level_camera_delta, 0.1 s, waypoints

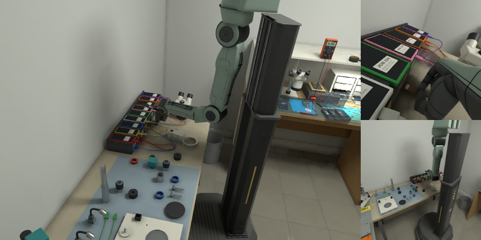R -97 968 1546, -26 96 7, 24 -1 97, 0, tips 22 46 128, 25 64 131, 8 54 76, -13 52 68. Base. Camera 1745, 3 52 86, 100 -6 0

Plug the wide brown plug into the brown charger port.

R499500500500500500500t501504498i501496498m500499502r500500501 B500500500
